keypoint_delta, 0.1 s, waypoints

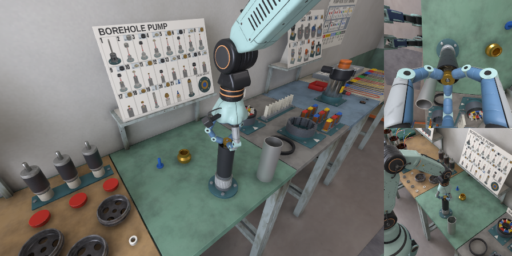R 94 344 438, 0 100 1, -24 -1 97, 19, tips 0 -18 132, 15 7 132, -16 9 132. Base. Camera 1336, -2 55 84, 100 3 0

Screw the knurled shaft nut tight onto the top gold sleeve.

R500500500483499518521499487t500506497i489496493m509494494 B500500500
